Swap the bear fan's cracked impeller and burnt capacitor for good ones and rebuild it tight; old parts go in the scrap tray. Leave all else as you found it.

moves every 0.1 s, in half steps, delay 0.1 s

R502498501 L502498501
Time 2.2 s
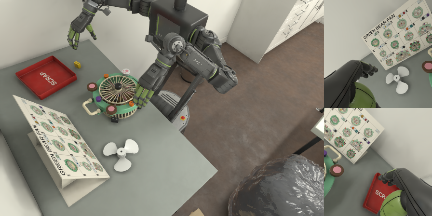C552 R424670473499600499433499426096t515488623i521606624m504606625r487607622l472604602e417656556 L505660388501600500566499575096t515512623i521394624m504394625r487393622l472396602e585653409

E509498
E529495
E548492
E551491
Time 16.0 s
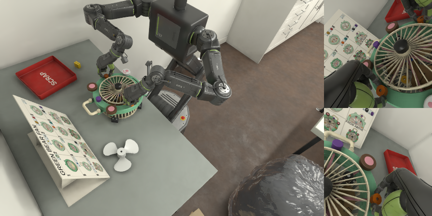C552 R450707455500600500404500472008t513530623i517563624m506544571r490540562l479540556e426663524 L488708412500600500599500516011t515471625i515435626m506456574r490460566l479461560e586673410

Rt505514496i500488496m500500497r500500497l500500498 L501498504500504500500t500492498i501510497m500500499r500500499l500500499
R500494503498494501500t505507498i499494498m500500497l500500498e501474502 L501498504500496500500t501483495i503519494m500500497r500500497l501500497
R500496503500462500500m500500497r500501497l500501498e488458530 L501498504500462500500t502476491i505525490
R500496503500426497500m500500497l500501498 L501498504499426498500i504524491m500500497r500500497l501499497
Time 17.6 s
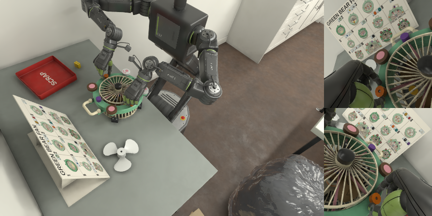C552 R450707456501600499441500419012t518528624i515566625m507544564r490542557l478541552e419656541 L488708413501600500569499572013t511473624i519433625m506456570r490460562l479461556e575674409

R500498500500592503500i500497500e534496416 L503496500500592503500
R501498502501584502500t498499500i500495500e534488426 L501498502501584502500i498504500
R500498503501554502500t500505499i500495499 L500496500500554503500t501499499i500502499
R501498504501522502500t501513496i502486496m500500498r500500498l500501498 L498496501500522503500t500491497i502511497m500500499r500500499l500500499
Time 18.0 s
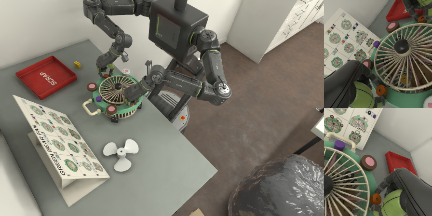C552 R450707455500600499405500470010t515529625i515565626m507543574r490540566l479539560e426655525 L488708412501600500598499518010t515470625i515434626m506456574r490459566l479461560e585673410

Rt501515496i502486496m500500497r500500497l501500497 L498496504500506500500t500481494i503519494m500500497r500500497l500500497
R499498506500496500500t501512497i502488496m500500497l501500497 L499496506500496500500t501476491i504523491l501500497
R499498506500464500500m500500497r500500497l501501497e486492528 L501496504500462500500m500500497r500500497
R500498503502426499500t501514496i502486496m500500497r500500497l501500497 L501498504500426500500t502476491i504523491m500500497r499500497l501499498
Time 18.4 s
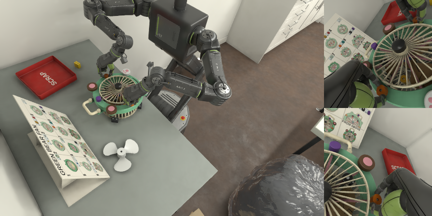C552 R450707455500600499405500470008t516530624i516563625m507544571r490540563l479539557e427655523 L488708412500600500598500518007t515469624i516437625m506456572r491460563l479461557e586674410

R500498503500408497500t500517495i502484495m500500497l500500498 L501496504500410500500m500500497l500500498
R498500504499404498500t500519493i503482493m500500497r499500497l500500498e469508584 L500496503500406500500m500500497r500500497l500500498
R498500504499404498500t500521492i504480492m500500497l500500498 L498498501500404500500m500500497l500500498
R498498504499410498500t500517494i503484494r500500498 L498498501499410498500t504482494i502518494e421500502
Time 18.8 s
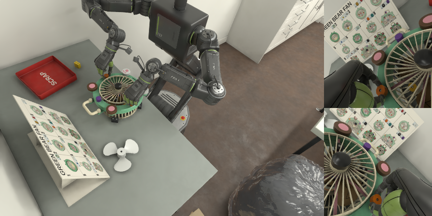C552 R450707455500600500444500417007t517531624i516562625m507544567r490540560l479540554e420654538 L488708413499600500567500575007t512468624i516437625m507456568r490460560l479460554e579674409

R498498501497444500500t500505499i500495499m500500501r500500501l500500501 L500496500499444498500t501494499i500506499m500500501r500500501l500500501
Rt500498500i499501500m500500502 Lt500501500i500499500m500500502
R500498500t499497500i499503500r500500502 L502498499500500497500t500503500i500496500
R500498500500508500500t499496500i499505500 L503498500502510499500i500496500
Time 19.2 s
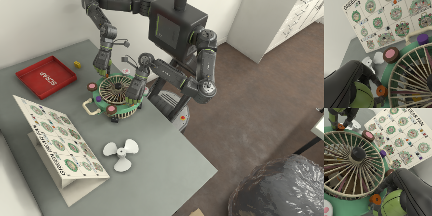C552 R450707455500600500474500403010t518528624i516563625m507544567r490540560l479540554e418656546 L488707413499600500539501592010t512471624i516436625m507456568r490460560l478460555e569674410

R501498502500540500500e506488475 L501498502500540500500t501501500i500497500
R501498502500572500500t499498500 L501498502500572500500i501500500
R503498500500588503500 L504498502500588500500i500501500
R503496500500592503500t498505500i500495500m499500507r500500505l500499505 L504498499498592501500t503494500i499504500m500500506r500500506l500501505e564494501
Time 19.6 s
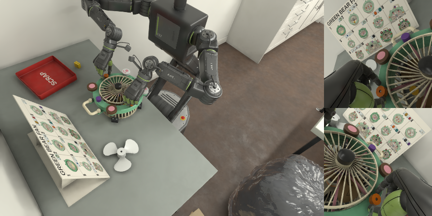C552 R450707456501600500441500419015t517525624i515567625m507544568r490540561l479540554e419654541 L488707413501600500569499572013t513473624i517433625m507456568r490460560l478460555e575674409

R500496500501590502500 L502498499500590503500
R501498502501584502500i501495500l500500504e536486425 L501498502501584502500t502495500i499505500
R501498502501556502500t500501500i500498500 L500498503500554503500t500496498i500506498
R501498504501522502500t501509498i501489497m500500499r500500499l501501499e514482479 L500496503500522503500t499487495i502514495m500500497r500500498l501499498
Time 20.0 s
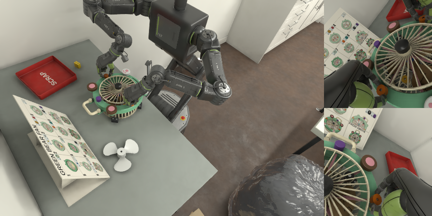C552 R450707455500600499405500470010t515529625i516565626m506544574r490540566l478539559e426653525 L488708412500600500598500518009t516470625i515435626m507456574r490460566l478461560e586673410

R501498504500506500500t502518494i503481493m500500497r500500497l501500497 L500496503500508500500t500478492i504522492r500500497
R499498506500496500500t502523491i504476490l501500497 L500496503500498500500t500477492i504522492m500500497l501499497
R501498504500462500500m500500497r500500497 L501496504500462500500m500500497r500500497l501500497
R501498504502426499500t501523492m500500497r500500497l500500498 L501496504500426500500i503522491m500500497r500500497
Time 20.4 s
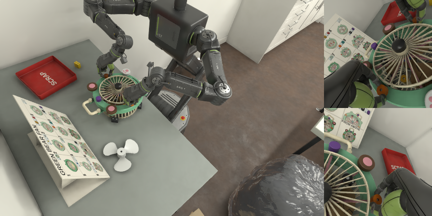C552 R450707455500600499405500470006t516531624i516562625m506544572r490540563l479539557e427650523 L488708412500600500599500517007t515468624i516436625m507456571r490460563l479460557e586673410

R499498506502408499500m500500497l500500498 L501496504500408500500i503523491m500500497l500500498
R498498504499402498500m500500497r500500497l500501498 L500498503500404500500m500500497r499500497l500500498e440496498
R498500504499402498500 L498498501502404499500
R498498504499410498500t499517494i503483494m500500498l500500499 L500496500502412499500t502483494i502517494m500500498r500500498
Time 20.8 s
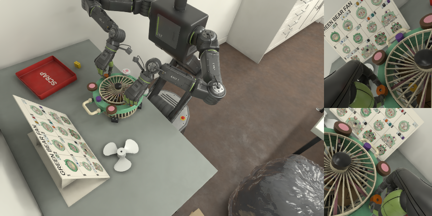C552 R450707455500600500444500417006t518531624i515561625m506544568r491540560l479540554e421652537 L488708413500600500566500575007t513468624i516436625m507456567r490460560l479460554e579673409

R497498502497444500500t499506499i501494499m500500501r500500501l500499500 L500496500499446498500t501494499i500506499m500500501r500500501
Rt500499500i500501500l500499501 Lt501501500i500499500l500500501
Rt499497500i500503500 Lt501502500i500496500
R500500500500508500500t499497500i500504500 L501498502500510500500t501502500i500496500r500500501
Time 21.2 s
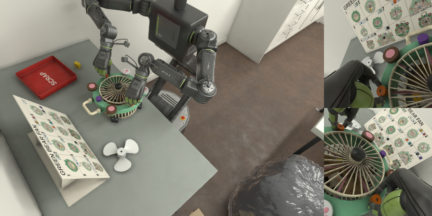C552 R450707456500600500474500404009t520529624i516563625m506544568r491540560l479539554e418654546 L488707412500600500538500592010t512471624i516436625m507456567r490460560l479460554e569673410

R500500500500540500500i500503500 L500498503500542500500
R501498502498572501500t499499500 L501498502500572500500i499500500
R503496500500586503500e522486430 L504498502500586500500i500501500e572492498
R503496500501590502500t496505500i499497500m500499506r499500506l500500505 L504498502500592500500t502499500i499504500m499501507r500500505l500501505
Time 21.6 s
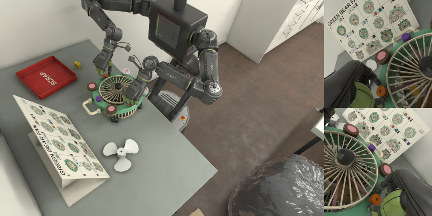C552 R450707456501600499441500420013t518527624i516566625m506544569r491540560l479539555e419654541 L488707413501600500569500572013t513473624i516433625m507456568r490460561l479460555e575673409

R500496500501590502500 L503498500501592502500
R501496502500586503500t498502500i500496500m500500504e536498422 L501498502501586502500t502498500i500501500
R501496502500556503500t500504499 L500498503500556503500t501492498i501506498m500499500r500499500l501500500
R500498503501522502500t502513496i502488496m500501498r500501498l501500498 L500498503500522503500t501485496i502514496m500500497r500499498l501499498
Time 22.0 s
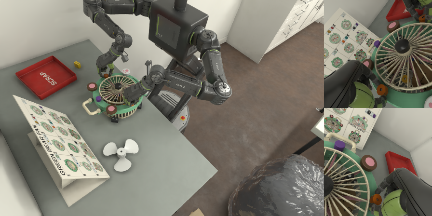C552 R450707455500600499405500470010t515529625i515565626m506543574r490540566l478539560e426652525 L488707412501600500598499517011t515471624i515434626m506457574r490460565l478461559e585672409

Rt502521493i503480493m500500497r500500497e504494495 L499496506501506502500t502478492i503521492r500500497
R499498506500496500500t503523491i504478491m500500497l501501497 L499496506500496500500t502478492i503521492m500500497r500500497l501500497
R501498504500464500500t502523492m500500497r500500497l501501497e486490528 L501496504500464500500t502478492i503522492m500500497r500500497l500500498
R499498506500428500500m500500497r500500497 L501496504500430500500i504522492m500500497r500500497l500500498
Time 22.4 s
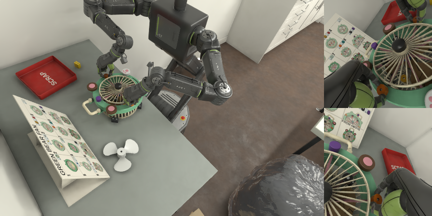C552 R450707455500600499404500470005t516532624i517562625m506544571r490540563l479540557e427651523 L488708412500600500599500517007t515468624i515436625m506457570r490460562l479461556e586672410

R498498504499410498500m500500497r500500497l500500498e467498578 L499496506500412500500m500500497r500500497l500500498
R498498504499410498500m500500497r500501497l500500498 L498496504500410500500m500500497l500499498
R497496502500440500500 L498496501500440500500m500500497r500499497l500499498
Ri501480492m500500497r500501497l500501498
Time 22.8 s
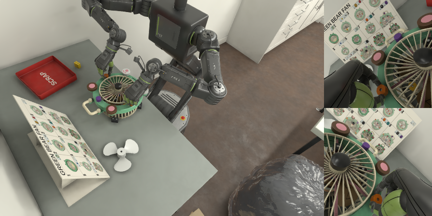C552 R450707456500600500439500421005t517532624i518562625m506544567r490541559l479540554e421651537 L488708413500600500571500571006t512468623i516436625m506457566r491460559l479460554e580672409

R498498501 L500496500500496500500t506478492m500499497l500499498
Lr499499499
R498498501497494500500m500501498r500501499l500501498 L501496502499496498500
R497498502499462498500 L500498503499464498500
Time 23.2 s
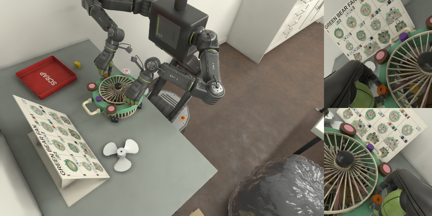C552 R450707455500600500443500418005t517532624i517561624m506544565r490541557l478541552e420651539 L488708412500600500567500574007t514468624i516437625m506456563r490458557l478459552e578673409

R497498502500430500500 L498498501500432500500t505478492m500499499r500499499l500499499e440498503
R497498502497444500500r500501499 L498498501500444500500
L498498501
R497498500500496500500
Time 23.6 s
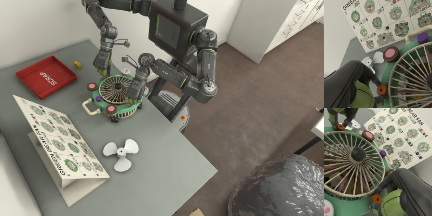C552 R450707456500600499474499403006t519532624i516561624m506545563r490542556l478542551e418653546 L488708413500600500538500593008t513469624i516437625m506455562r490458556l478458551e569672410

hold
Rt498523491
Rt498518493i502484494 Lt505481494i502516494
Rt499507498i501494498 L498498501t502493498i501506498
R497498502498504501500t500499500i500501500 L497498502500506500500t500501500i500499500
R497498502498536501500t500497500i500503500 L497498502500538500500t500503500i500497500
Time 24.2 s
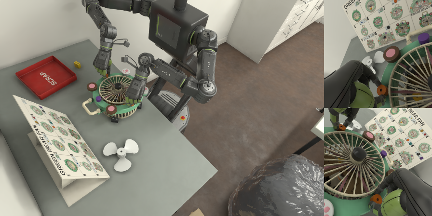C552 R450707456500600500474500403007t519531624i516562624m506545563r490543556l478542551e418653547 L488707413500600500538500593009t514469624i516437625m506455562r490458556l478458551e568672410

R497498502501572502500i500503500e514484449 L498498504500574500500
R500498500501590502500 L504498502500590500500
R503496500500594503500t496501500i499502501m500499511r500498510l501497508 L506498501500594500500t502499500i499502500m500502512r500502510l501503509
R503496500500596503500t497506499i499498500m500499510r500498509 L503498500501596502500t501500500
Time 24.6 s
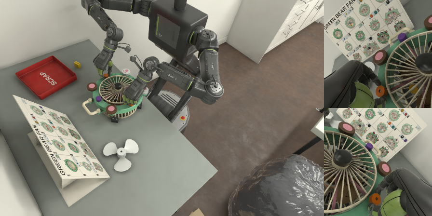C552 R449707456501600500435500424012t519528624i516565625m506545563r490543556l478542551e421651538 L487708413501600500574499567013t514473624i516434625m506455562r490458556l478458551e578672409

R502496499501586502500t498510498i500494499m500500504r500499504l501499504e536496422 L501498502500588503500e535498503
R502498499501522502500m500500497r500500497l501501498 L501496502500524503500t501497500i500501500
R500498503500450500500t501508498i501493498r500500497 L500498503501450502500t501493499i501505499m500499498r500500498l500500498
R499498508499414498500t502508498m500500497r500500497l500500498e469500574 L498498507500414500500t501492498i501507498m500500497r500500497l501500497
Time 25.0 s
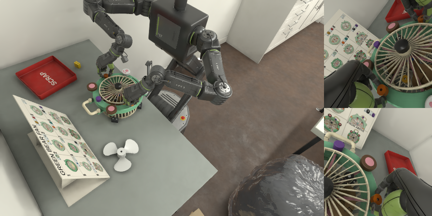C552 R450707455500600500407500463008t514531624i516564625m507544570r490541562l479539556e426650525 L488708412500600500597500524011t515472624i515434625m506457574r490460566l479461560e586672409

R498498507499404498500t500508498m500500497r500500497l500500498 L498496507500404500500t501493498i501508498m500500497r500500497
R498500504500402500500m500500497l500500498 L498498504500404500500t502493498m500500497r500500497l501499497
R498500504499408498500t497506499i500496499m500500498 L498498504500410500500t502494499i500505499l500500498e420498504
R497498502499440498500t499502500i500499500m500500501r500500501l500500501 L498496504499442498500t501498500i500502500m500501500r500500501l500501500
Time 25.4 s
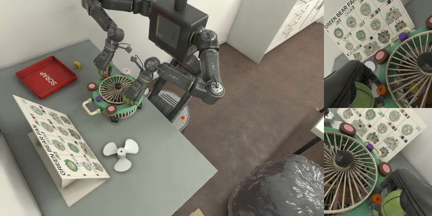C552 R450707456500600500450500413007t518531624i516563624m507544566r490541559l479540553e420651541 L488708413500600500561500580008t514470624i516436625m506456570r490460562l479460556e575672409

R496498501497482500500t500499500i500501500 L497496502499482498500t500501500i500499500m500500502l500500502
R498500501498532501500t500498500i500502500 L500498500500532500500t501501500i501499500l500500502
R500500500500572500500e512486450 L501498502500572500500i500499500
R502498499500590500500 L506498501500590500500
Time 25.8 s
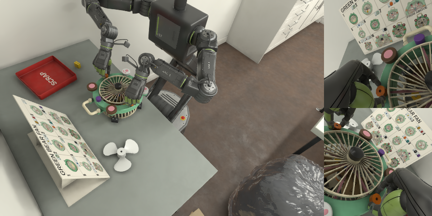C552 R450707456500600500464500407010t519529624i516565625m507544567r490540560l479540554e419653545 L487707413500600500548500588011t513472624i516435625m506457571r490460563l479461557e571672409

R502496499500594503500t497501500i500501501m500500507r500500506l500499505 L504498499500594500500t501500500i499503500m500500503r500500503l500500502
R503496500500594503500t497506499i500497500m500500506r500500505e536496412 L503500498500596500500
R503496500501586502500t499510498i501493499m500500501r499501500l500501501 L502498499500588503500t501497500i500502500
R502496499501524502500m500500497r500500497l501501497 L501498502500524503500t501493498i501506498m500500499r500500498l500500499
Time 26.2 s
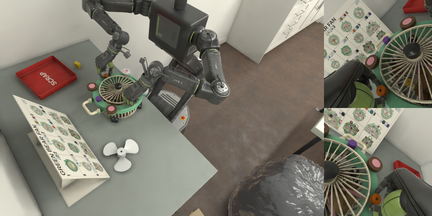C552 R450707456500600499413500451011t515528625i516566625m507543572r490540564l478539558e424650529 L488707413501600500593499537011t515472624i515434626m507457573r490460565l479461559e584672409

R501498502500450500500t502510498i500493498r500500497e484496538 L501498504500450500500t501492498i501507498m500500497r500500497l501500497
R498498507499412498500m500500497r500500497l501501498 L499498508502414499500t500492499i501508498r500500497
R498498507500402497500t500509498m500500497l500501498 L498496507500404500500m500500497r500500497l501499497e445494497
R498500504502402499500t498509497m500500497r500500497l500500498 L498498504500404500500t502493499m500500497r500500497
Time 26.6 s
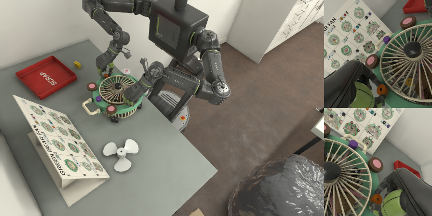C552 R450707455500600499423500437008t517531624i515564625m507543569r490541561l479540555e422650533 L488708412500600500585499553008t514469624i515435625m507456571r490460563l479461557e582672409

R498500504499408498500t498507498i501495499r500500498l500500498e482508569 L497498502500410500500t503495498i501507498l500500498
R497498502497440500500t499503500i500498500m500500501r500501500l501500500 L497498502499440498500t501498499i500502499m500500501r500500501l500501500
R496498501497484500500t500499500i500501500r500500502l500500501 L498498501499482498500t501500500i500498500l500500501
R497500500500532500500t500497500i500503500 L501498502500532500500t501502500i500496500m500500502l500500502
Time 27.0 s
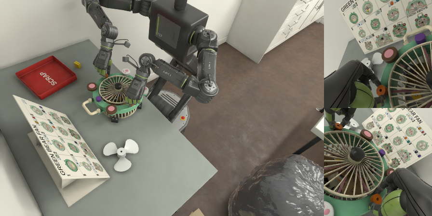C552 R450707456500600500473500404008t518530625i515564625m507543566r490541558l479540553e419652546 L488707413500600500539500592009t513470624i515435625m507456569r490460561l479460555e569672410

R500500500500572500500l500500501 L501498502500574500500r500500501
R503498500500590500500 L503498500499590498500i500499500
R504496499500594503500t497502500i500497501m499500507r500499506l500499506e529488417 L504498499500594500500t502495500i500503500m499500504r500500504l500501503e567496502
R502496499500594503500t497501500 L504498499501596502500t501500500
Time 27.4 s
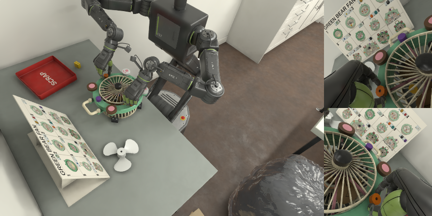C552 R449707456501600500435500424013t518527625i515567625m507543567r490541560l479540554e421651538 L487707413501600500574500567013t514472624i516432625m507456571r490460563l479460556e578672409

R503496500501586502500i500495500 L502496499500588503500i500504500
R501498502501526502500i500493500 L500496500500526503500t501498500i500501500
R501500502500454500500t500503499i500496499e486494534 L500498503500454500500t501493499i500505499m500500498r500500498l500499499
R500500507500416497500t500507498i501492497m500500499r500501499l501500498 L499498508500416500500t501491498i501507498m500500497r500500497l501499497
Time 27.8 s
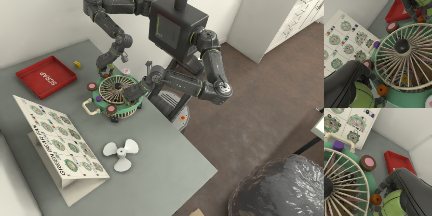C552 R450707455500600499407500464011t515528625i515564626m506543574r490540566l478539560e426651525 L488708412500600500597500524011t515471624i516434625m506457575r490460566l478461559e586671409

R502498509500406497500t500510498i501491497m500500497r500500497 L498496507500406500500m500500497
R499498506500402500500l501500497e474510581 L496496505500404500500t503492498i501508498m500500497r500500497l501499497e426496499
R498498504499406498500t499507498i502491497r500500498 L498496504500408500500t503494498i501507498l500500498
R498498504499436498500t499503499i500497499m500500501r500501500l500501500 L498496504498436501500t501497499i500503499m500500499r500500499l500501500
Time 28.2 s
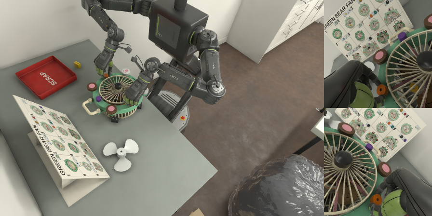C552 R450707455500600500449500414009t517529625i515562626m506544572r490540564l479539558e420651541 L488708413500600501562499578008t513469624i516435625m506456571r490460563l479460556e576671409

R497498502497478500500t500499500i500501500m500500502r500500502l500500502 L497496502499478498500t500501500i500499500m500500502r500500502l500500502
R500498503500528500500t499497500i499503500r500500502 L498496501499528498500t501502500i500497500r500500502
R500498503500570500500t499497500i500504500 L500496503500570500500l500500501
R503498500498588501500e521486429 L503498500500590500500t501500500i500499500e573494497
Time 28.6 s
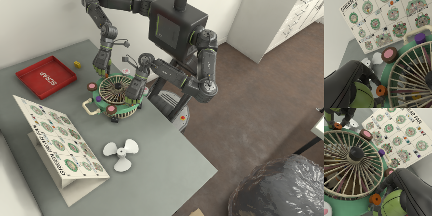C552 R449707456500600500465500406012t517527625i515565626m506544573r491540565l479539559e419652545 L487707413500600500547500588011t512471624i516434625m506456572r491460563l479460557e571671409

R503498498500594503500t498505500i500498500m500500501r499500501l500500501 L504498499500594500500t502497500i499502500m500500502r500500503l500501503
R502496499501594502500i500499500 L504496499498592501500t502496500i499503500
R503498500501588502500t499506500r500500501e538496418 L502498499500588503500t501501500i499503500
R501498502501536502500t500502499i500496499 L500498500501536502500t500499500r499500500
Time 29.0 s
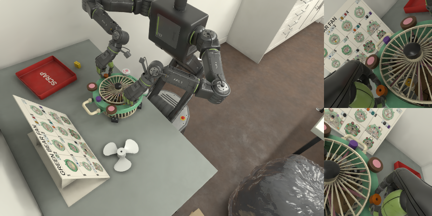C552 R450707456500600499414500449011t515529625i515565626m506543574r490540566l479539560e424651530 L488707413501600499592499539011t515470624i515433625m506457573r491460566l479461559e584670409

R501498502500464500500t502506498i501492498m500500498r500500498l500500498 L498498501501464502500t500495499i501506499m500500498r499500498l500499498
R499498506502420499500t502507498i501491498m500500497r500500497 L499496506500422500500t501492498i501507498m500500497r500500497l501500497
R498498507500406497500t501508498m500500497r500500497l501500497e468506583 L498496507500408500500t501491498i501508498m500500497r500500497l501499497
R501498504499404498500t499508498i501492498m500500497r500500497 L499498506500404500500t503492498m500500497r500500497l501499497
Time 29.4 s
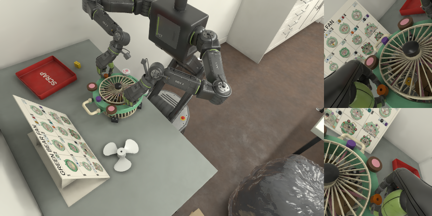C552 R450707455500600500420500440009t516530624i515564625m506544573r490540564l479539558e423650532 L488708412500600500587500549009t513469624i515435625m506457572r490460565l479461558e583671409

R500498503499406498500t498508498l501500498 L498496504500404500500l500500498e418498502
R500498503499430498500t499504499i501496499m500500499r500500499l500500499 L496496505500430500500t502497499i501503499m500500499r500500499l500501500
Rt501500500i500501500m500500502r500500502l499500501 Lt500501500i500499500m500500502r500500502l500500501
R498498501499518498500t500497500i500503500m500500502r500500502 L498498501499518498500t501502500i500497500m500500502r500500502l500500502
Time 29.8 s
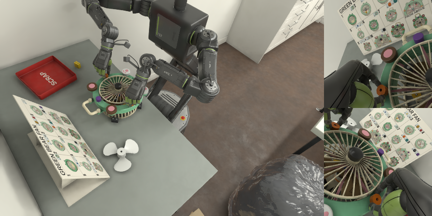C552 R450707456500600500471500404009t517529624i516563625m506544570r490540562l479539556e419652546 L488707413499600500541500591008t512469624i515435625m506456569r490460562l479461556e570671409

R500498500500562500500i500503500e512490456 L500496500499562498500i500498500
R503498500501588502500t499498500 L503498500500586500500
R504496499500594503500t498502500i499499500m500500502r500500502l501500502 L504498499500592500500t503500500m500500503r500500502l500500502
R503496498500594503500t498506500i499495500e533490414 L504498499500594500500i499504500e557494502
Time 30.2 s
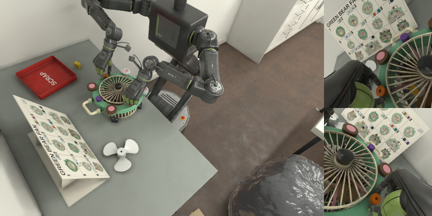C552 R449707456501600500439500420013t517527624i516566625m506544572r490540564l478539557e420651539 L487707413500600500570500571012t513472624i516433625m506456571r490460564l478461558e578671409

R502498499501592502500i500495500 L503498500501592502500r500500502
R501498502501550502500t499500500 L500496500500550503500t500501500i500504500
R502498503500478500500t502505499i501496499 L500498503501478502500t500497500i501503499
R499500506502428499500t503509497i501491497m500500497r500501498l500500498e470500563 L500498507502428499500t500493499i501507498m500500497r500500498l501500498
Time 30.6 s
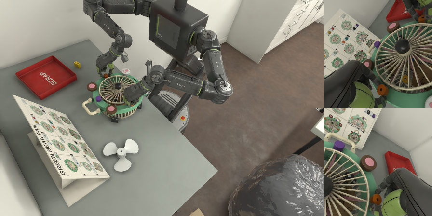C552 R450707455500600499406500466010t514529625i515564626m506544574r490540565l479539559e426650525 L488707412500600499598500521012t515472624i515434626m506457574r490460566l478461559e586670409

R499500506500408500500r500500497 L499498508500408500500t501492499i501507498r500500497
R501498504499402498500t500510497i501490497m500500497l501500497e470506586 L498498504500402500500t502493498i501508498m500500497r500500497l501499497
R501498504500404497500m500500497r500500497 L497498502500404500500t503493498m500500497r500500497
R500498503499424498500t499505499i501495499m500500499r500500499l500500499 L497496502499424498500t502496499i501504499m500500499r500500499l500500499
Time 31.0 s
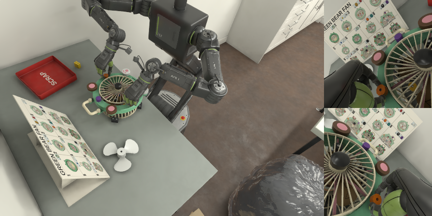C552 R450707456500600500443500418009t517530624i515564625m507544571r490540563l479539557e420651540 L488707413500600501567500574009t513470624i515435625m506456571r490460563l479460557e578670409

R498498501497462500500t500501500i500499500m500500501r500500501l499500501 L500496503499462498500t500499500i500499500m500500501r500500501l500501501
R498498501499508498500t500498500i500502500m500500502 L500496503500508500500t501501500i500497500m500500502r500500502
R501498502500556500500t500497500i500503500e509490463 L501498502500554500500t501501500e549494495
R503498500501584502500t499497500 L502498499500582500500l500500501
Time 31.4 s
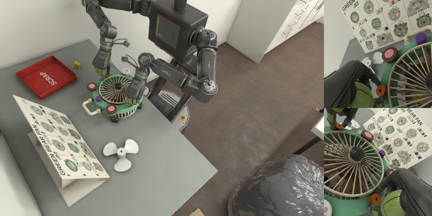C552 R449706456500600499470499405010t518529625i515565626m507544571r491540563l478539557e419653546 L488707413500600500543500590011t513471624i516434625m507456571r490460563l479461557e570670409

R504498499501592502500 L504498499500592500500
R503498498501594502500t497506500i500495500m500500503r500500503l501500503e533490412 L504498499498594501500t501500500i499503500m500500503r500500502l500500502
R502498499500592503500t498506500 L502498499498592501500
R501496502500578503500t499506500i500499500 L500496500500576503500i500503500
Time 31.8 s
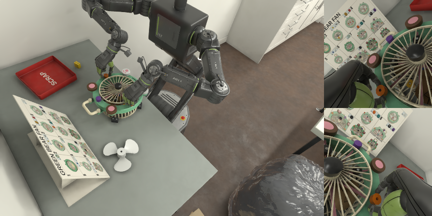C552 R450707456501600500418500443013t517527625i515566626m507544572r491540564l478539558e423650531 L488707413501600500589499546012t514472624i515433625m507456572r490460565l479461558e583670409

R501498504501542502500t501503499i501496499 L500496500501540502500t501498500i501501500
R501498504t502507498i501491498m500500498r500501498l500500498 Lt501494499i501505499m500500498r500499498l500500499
R500498503500502500500t502508497i501489497m500500497r500500497 L499496506500502500500t501492498i501508498m500500497r500500497l501500497
Rm500500497l501500497 Lt500496499i500505499m500500497r500500497
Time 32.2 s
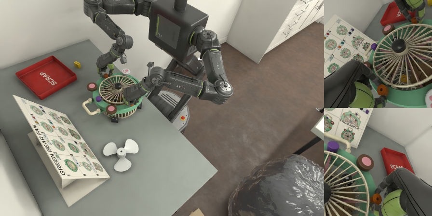C552 R450707455500600500403500475009t515530625i516564626m507544574r491540566l479539559e427651523 L488707412500600500599500512010t515471624i515434625m507456574r490460565l478461559e586670409

Rt502509498i501490497m500500497r500500497 Lt501495499i501506499m500500497r500500497l501499497
R501496504500486500500t502510498m500500497r500500497l501500498 L501498504500486500500t501494499i501507498m500500497r500500497
R501498504500452500500m500500497l500500498e480492540 L499498506500452500500t501493499i501508498m500500497r500500497l500500498
R501498504499422498500t502509498m500500497r499500497l500500498 L499498508500422500500m500500497r500500497l500500498
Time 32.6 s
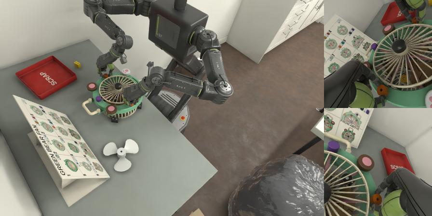C552 R450707455500600500404500472009t515530624i515564626m507544570r491540562l479539556e427651523 L488707412500600500599500515009t514470624i515436625m507456570r490460561l479460555e586670409

R499498506500408497500 L499498508500408500500t502493498m500500497l500500498e455494497
R498500504500404497500m500500497r500501497l500500498 L498498504502404499500t503493498m500500497r500499498l500499498
R500500503499404498500e475512579 L498498504500402500500
R500498503498416497500t499506498i501494498r500500499 L498498504499414498500t503496499i501505499
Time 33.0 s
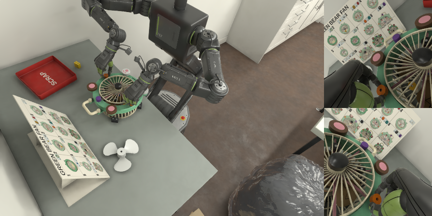C552 R450707456500600501440500420009t517530625i515563626m507544567r490540559l479540554e420651539 L488707413500600501571499571008t513469624i515436625m507456566r490460558l479460553e578669409

R500498503499454498500t499502500i500499500m500500501r500499501l500500501 L498498504499452498500t500499500i500501500m500500501r500501501l500501501
R498498501499500498500t500499500i500502500m500500502 L498498504500498500500t500501500i500498500
R501498502500546500500t500497500i500504500 L500498503500546500500t501502500i500497500
R503500500500580500500t500497500i500504500e515488441 L501498502500580500500t501502500e565496496
